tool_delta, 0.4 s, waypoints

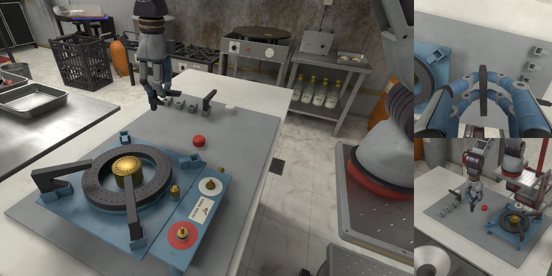R -124 257 564, 0 100 0, 20 0 98, 8, tips 18 -12 146, 18 13 146, -18 12 146, -18 -12 146. Base. Camera 417, 3 59 80, 100 -4 0

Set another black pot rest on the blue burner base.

R529413488501500576492t500516492i500478489m500476488r500524488 B500500500
